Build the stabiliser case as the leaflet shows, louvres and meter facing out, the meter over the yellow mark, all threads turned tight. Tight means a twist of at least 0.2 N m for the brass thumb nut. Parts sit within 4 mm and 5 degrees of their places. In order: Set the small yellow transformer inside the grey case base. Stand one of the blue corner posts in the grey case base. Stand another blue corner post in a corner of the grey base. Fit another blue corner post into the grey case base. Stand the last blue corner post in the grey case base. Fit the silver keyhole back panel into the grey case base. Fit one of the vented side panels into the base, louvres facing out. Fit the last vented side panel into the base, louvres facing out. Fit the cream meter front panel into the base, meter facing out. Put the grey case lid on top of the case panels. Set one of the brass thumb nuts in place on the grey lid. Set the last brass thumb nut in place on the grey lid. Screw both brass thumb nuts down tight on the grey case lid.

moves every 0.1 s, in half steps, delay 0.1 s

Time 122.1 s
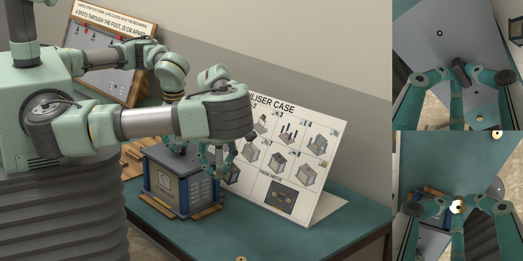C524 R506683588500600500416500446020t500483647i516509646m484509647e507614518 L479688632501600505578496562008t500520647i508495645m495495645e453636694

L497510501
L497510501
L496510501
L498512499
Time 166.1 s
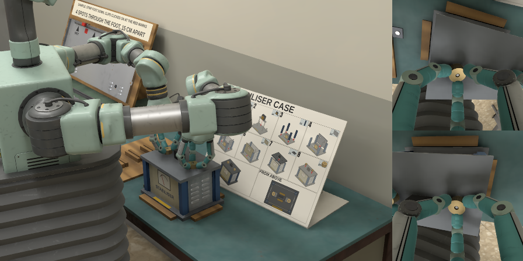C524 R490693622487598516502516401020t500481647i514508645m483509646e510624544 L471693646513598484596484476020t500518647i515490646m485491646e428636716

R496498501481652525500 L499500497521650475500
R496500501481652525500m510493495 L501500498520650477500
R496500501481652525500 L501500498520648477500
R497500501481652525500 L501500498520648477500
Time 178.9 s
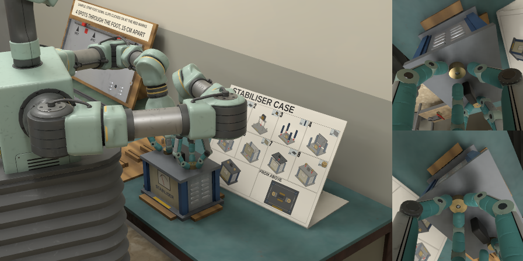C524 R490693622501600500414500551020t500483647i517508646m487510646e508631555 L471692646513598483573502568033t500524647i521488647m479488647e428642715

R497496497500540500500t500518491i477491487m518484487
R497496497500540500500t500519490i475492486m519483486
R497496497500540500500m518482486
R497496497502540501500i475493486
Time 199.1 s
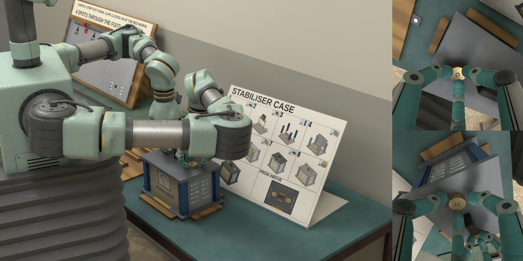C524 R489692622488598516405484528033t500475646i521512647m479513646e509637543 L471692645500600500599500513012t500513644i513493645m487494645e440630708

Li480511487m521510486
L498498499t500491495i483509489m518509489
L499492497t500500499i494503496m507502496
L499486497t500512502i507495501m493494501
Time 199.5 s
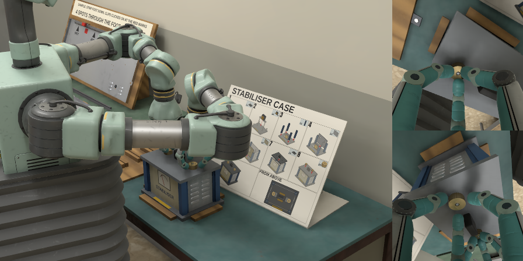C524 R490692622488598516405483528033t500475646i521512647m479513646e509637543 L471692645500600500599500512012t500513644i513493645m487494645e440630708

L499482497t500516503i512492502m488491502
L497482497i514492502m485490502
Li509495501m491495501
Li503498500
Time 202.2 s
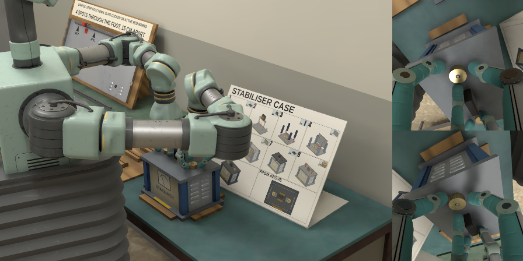C524 R490692622488598516405484528033t500475646i521512647m479513646e509637543 L471694646500600500573500568036t500525647i523486646m477487646e440637708

Lt500495500i496502500m504502500
L498496499500504500500t500495500m504502500
L498498499500514500500t500495500i496502500m504502500
L499498497500524500500t500495500i496502500m504502500
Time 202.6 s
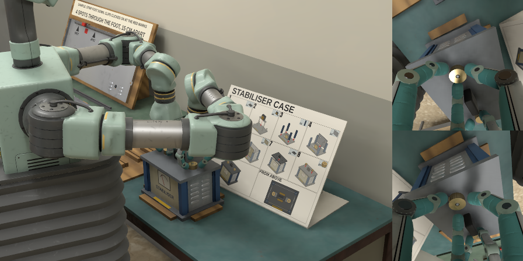C524 R490692622488598516405484528033t500475646i521512647m479513646e509637543 L471694646500600500574500567026t500520647i519488646m482489646e439636708

L499498497502532501500t500500499i496502500m504503500
L497498497502538501500t500501499i496502500m499500500
L497498497500540500500t500498499i500501500m502501499
L496498499500542500500t500489497i492506496m511505495
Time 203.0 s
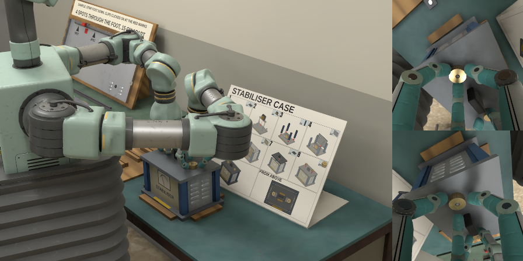C524 R490692622488598516405483528033t500475646i521512647m479513646e509637543 L471694646500600500584500554024t500520647i516490647m482490647e440635708

L498498499500540500500t500483493i485510491m518509490
L498498499500538500500t500485494i487509492m516508492
L497496497500528500500t500485492i486510491m518509490
L497496497t500484492i484512490m520510489
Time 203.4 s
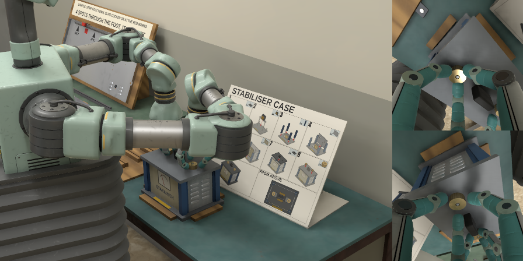C524 R490692622488598516405483528033t500475646i521512647m479513646e509637543 L471694646500600500594500534019t500517647i514490646m483492646e440633708

Lt500482491i483514488m523511487
Lt500480490i481515487m525511485
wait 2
L497494497500508500500i482516486
L497492497500514500500
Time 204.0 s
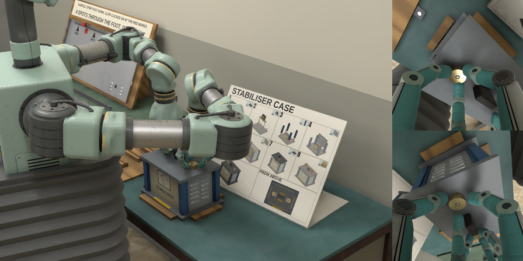C524 R490692622488598516405483528033t500475646i521512647m479513646e509637543 L471694646500600500596500530019t500517646i514490645m483492646e440632708

L497492497500518500500
L497492497500520500500
L497492497500522500500i483517487m526509485
L497492497500522500500
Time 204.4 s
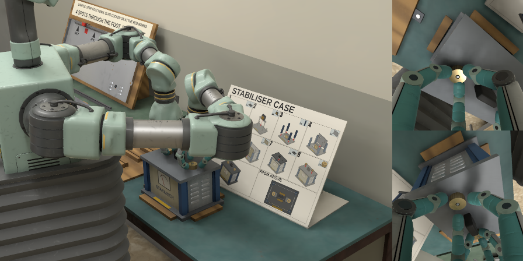C524 R490692622488598516405483528033t500475646i521512647m479513646e509637543 L471694646500600500598500522019t500517647i513490645m483493646e440632708

hold
hold
Li484519487m527506485
hold
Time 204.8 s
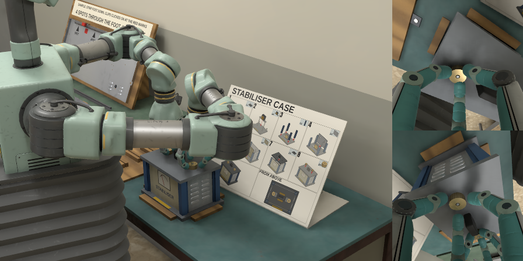C524 R490692622488598516405483528033t500475646i521512647m479513646e509637543 L471694646500600500599500513019t500517647i513489645m483494646e440631708

hold
L497492497500508500500
L497492497500514500500
L497492497500518500500t499480489i485520487m528505485
L497492497500518500500
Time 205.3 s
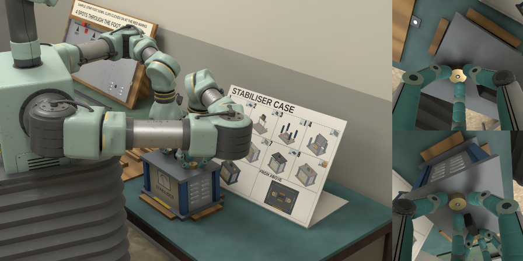C524 R490692622488598516405483528033t500475646i521512647m479513646e509637543 L471694646500600500600500509019t500517647i513489645m483494646e440631708

L497492497500514500500
Lt499480489i485521487m528504485
hold
hold
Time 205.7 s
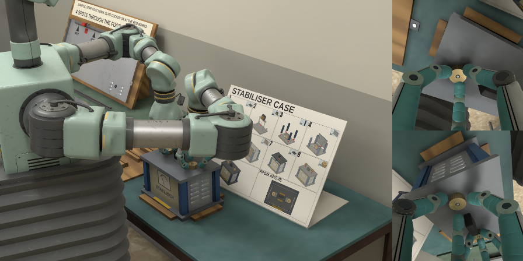C524 R490692622488598516405483528033t500475646i521512647m479513646e509637543 L471693646500600500600500503019t500517647i513490645m483494646e440630708

Lt499484492i486513490m521507489
R498498499 L497492497t500495498i496506498m508501498
Lt500501500i501500500m499500500
L497490497t500502500i502499500m499499500
R499498497 Lt500502499i503499499m498498499
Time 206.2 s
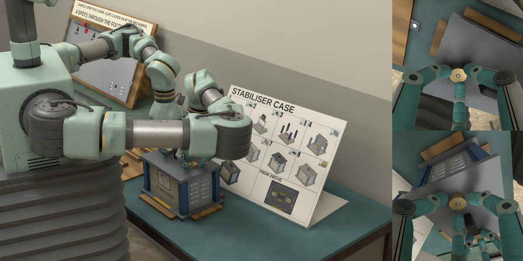C524 R490692622488598516405484528033t500475646i521512647m479513646e509637543 L471693646500600500600500503022t500520647i515489646m481494647e440630708

R499498497499500497500 L499490497t500503499i503498499m497497499
R496500499490500492500 L500478500t500513499i511494501m490492500
R496502501480500485500 L497460501t500518500i516492502m486490501
R495502503473500481500 L486432517500496500500t500514500i514494501m489491501
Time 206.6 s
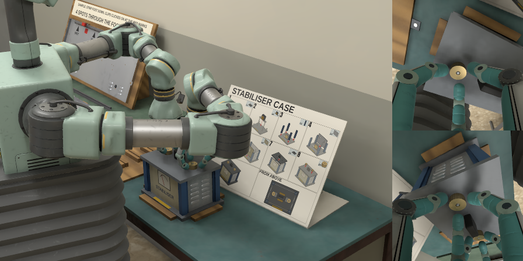C524 R490693622490599514405486528033t500475646i521512647m479513646e509636544 L471691645500600500600500502037t500528647i521486646m476489646e440629708

R497502503475500479500 L470414534500492500500
R497500503482500484500 L445414566500484500500
L424426591500478500500
L413442604502476501500
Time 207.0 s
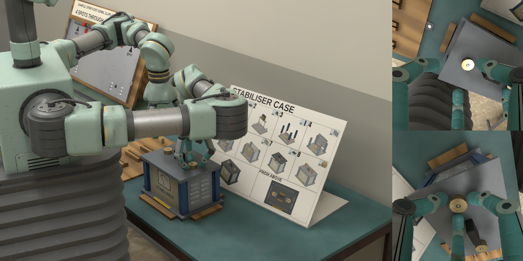C524 R490693622500600501404499529033t500475646i521512647m479513646e508630553 L466679652500600500600500507059t500538647i532481646m468482647e434622712

L414452600502476501500
L431464583502480501500
L449474559500484500500
L470484532
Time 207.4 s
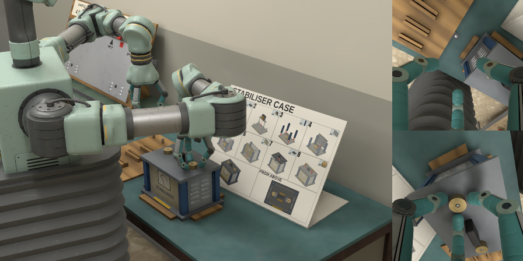C524 R489693622501600500404501529033t500475646i521512647m479513646e508630555 L454672668500600500598500520059t500538647i532481646m467482647e413618723

hold
hold
hold
hold
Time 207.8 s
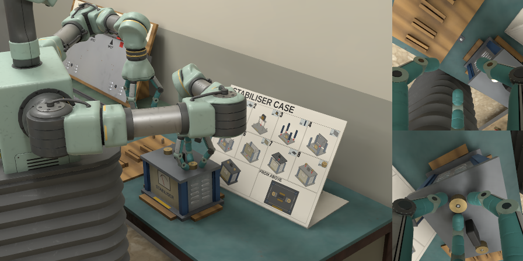C524 R490693622501600500404501529033t500475646i521512647m479513646e508630555 L451670671500600500597500523059t500538647i532481646m467482647e407617725

hold
R497496497t500504501i495498500m503497501
R497496495499500502500
Rt500505500i495497500m504497500
Rt500506500i495497500m505497500
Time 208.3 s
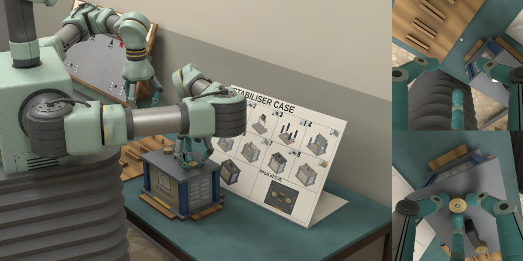C524 R489693622500600500404500529027t500479647i518511647m481511647e508630555 L451670671500600500597500523059t500538647i532481646m467482647e407617725

Rt500506500i499499500m505497500
R499498497500504500500t500501499m505497499
R499498497500512500500t500508496i489493494m509495495
R497498497500522500500t500513493i481489489m516491490
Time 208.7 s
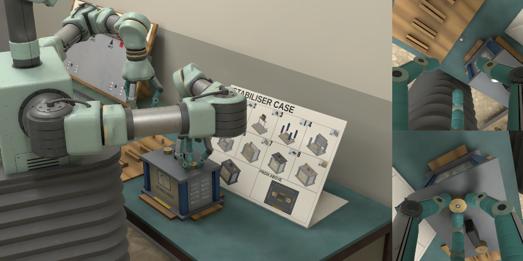C524 R489693622500600500405500530023t500481647i517511648m484509648e508630554 L451670671500600500597500523059t500538647i532481646m467482647e407617725

R499498497500530500500t500515493i480488489m517490490
R499496497502534501500
R499496497500536500500i482489490
R499496497500538500500
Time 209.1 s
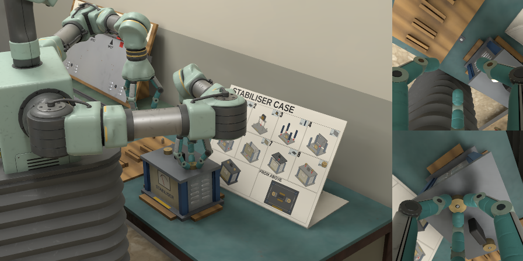C524 R489693622499600500411500545020t500482647i516508647m486509646e508631554 L451670671500600500597500523059t500538647i532481646m467482647e407617725

R499496497501538498500i480491489m514489490
R499496497501538498500t500515493i479492489m515487490
R497496497501536498500t500517491i476491486m516485488
R497496497500536500500t500519491i473491485m518483487
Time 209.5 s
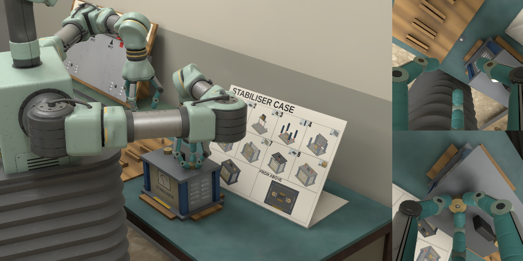C524 R490693622500600500422500562019t500482646i517506647m488511646e508633554 L451670671500600500597500523059t500538647i532481646m467482647e407617725

R497496497500536500500t500519490i472491484m518482486
R499496497500536500500i472493484m517481486
R499496497500528500500i471494484m517479486
hold
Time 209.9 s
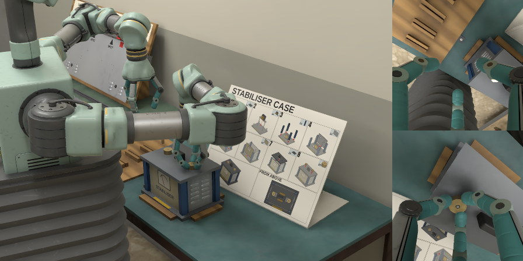C524 R489693622500600499435500576019t500482646i517504646m489513646e508634554 L451670671500600500597500523059t500538647i532481646m467482647e407617725

Ri471496485m516477485
hold
Ri473498486m516475484
hold
R500494500502504501500t501519490i472500486m516474484e499508502
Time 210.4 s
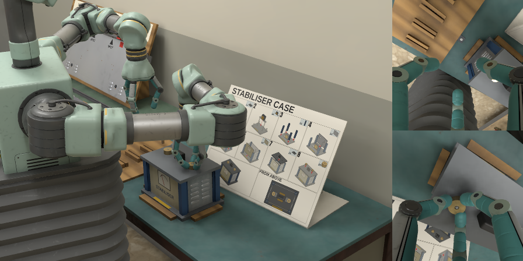C524 R489693622500600499439500579018t500482646i515504646m487512646e508635554 L451670671500600500597500523059t500538647i532481646m467482647e407617725

R500492500502512501500e499508502
R500492500502518501500t501520489i472501485m515473483e499512497
R502492501501524498500
R502492501501526498500t501520490i472501486m515472483
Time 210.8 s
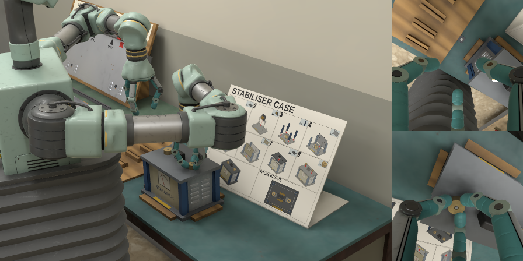C524 R489693622499600500444500583018t500482646i515505646m487512646e508636554 L451670671500600500597500523059t500538647i532481646m467482647e407618725

R502492501501526498500
R502492501501524498500t501520489i473502486m515471482
R503492499503518499500t501520490m515471483
R503494497500514500500t501521489i484490490
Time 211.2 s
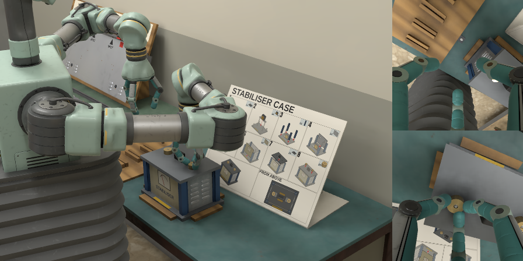C524 R489693622500600500455500589018t500481647i500515641m486510646e508637554 L451671671500600500597500523059t500538647i532481646m467482647e407617725

R497496495500510500500t501523488i506491503m517482486
R494496500500508500500t500516491i502487499m517505494
R493496502500508500500t500515492i500490498m516505495
R495498503502506501500t500494503i510500508m499513508
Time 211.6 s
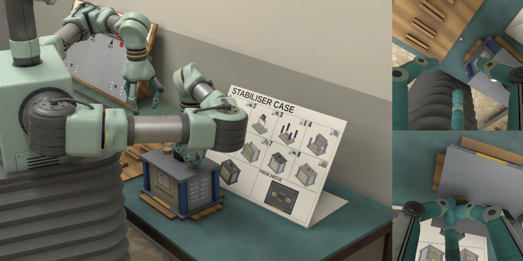C524 R490692621500600500461500592002t500489644i497503639m492493639e508637554 L451670671500600500597500523059t500538647i532481646m467482647e407617725

hold
Ri507500506m500512506
Ri503499504m502509504
R499498497500500500500m503508504
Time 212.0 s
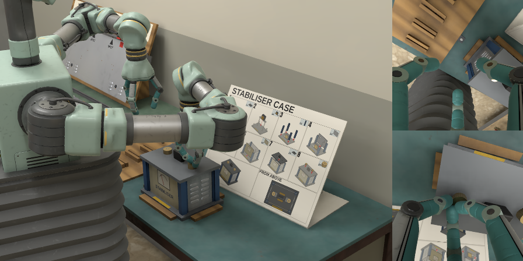C524 R490691622500600501463500593004t500483647i501503643m491496643e508637554 L451670671500600500597500523059t500538647i532481646m467482647e406617725

hold
Rm504506503
Rt500507497i497496498m507504498
Rt500515493i488491491m515499491
